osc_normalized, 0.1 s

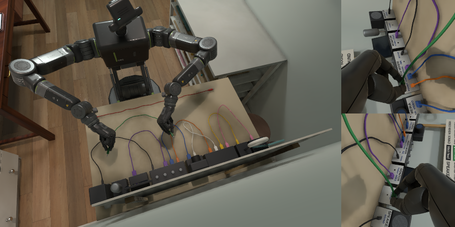R 659 -206 99, 73 -23 -64, 31 95 1, 0, tips 16 39 124, 16 57 126, 7 45 63, -10 43 56, -22 42 51. L 664 112 103, 74 23 -63, -30 95 -1, 0, tips 16 -37 124, 16 -56 126, 7 -45 63, -10 -43 56, -22 -42 51. Base. Camera 954 -30 997, -39 18 -90, 30 95 6

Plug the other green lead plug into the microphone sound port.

[0.069, 0.009, -0.013, -0.004, -0.004, 0.061, 0.99, 0.000, 0.000, 0.000, 0.000, 0.000, 0.000, 0.000, 0.000, 0.000, 0.000, 0.000, 0.000, 0.000, 0.000, 0.000, 0.070, -0.072, -0.016, 0.001, -0.006, -0.068, 0.99, 0.000, 0.000, 0.000, 0.000, 0.000, 0.000, 0.000, 0.000, 0.000, 0.000, 0.000, 0.000, 0.000, 0.000, 0.000, 0.000, 0.000, 0.000]
